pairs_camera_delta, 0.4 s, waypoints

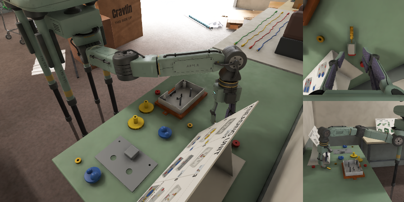R 273 69 748, 4 84 54, 100 -6 2, 50. Base. Camera 622, -3 -75 -66

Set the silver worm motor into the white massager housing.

position x=-6 y=+30 z=+21 | base forward=+0 left=+0 turn_left=+0.0
